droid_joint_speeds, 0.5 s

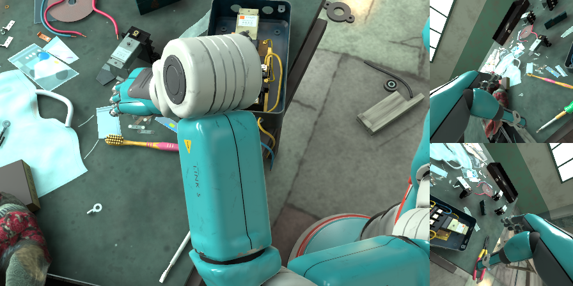R joints 129 47 -80 96 -92 97 -132, 376 -152 279, 0 0 -100, 100 0 0, 63, tips 10 -8 81, 14 69 82, 3 70 83, -8 70 80, -19 69 68. L joints 128 51 -77 95 87 -98 43, 376 177 278, 0 0 -100, -100 0 0, 63, tips 10 8 81, 14 -69 82, 3 -70 83, -8 -70 80, -19 -69 68. Torso joints 282. Camera 183 343 719, 25 -33 -91, -87 -49 -6

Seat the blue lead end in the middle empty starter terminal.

[-0.26, -0.07, 0.33, -0.07, -0.16, 0.18, -0.05, 0.00, 0.000, 0.000, 0.000, 0.000, 0.000, 0.000, 0.000, 0.000, 0.000, 0.000, 0.000, 0.000, 0.000, 0.000, 0.000, -0.48, -0.16, 0.66, -0.07, -0.32, -0.35, -0.08, 0.00, 0.000, 0.000, 0.000, 0.000, 0.000, 0.000, 0.000, 0.000, 0.000, 0.000, 0.000, 0.000, 0.000, 0.000, 0.000, 0.082]
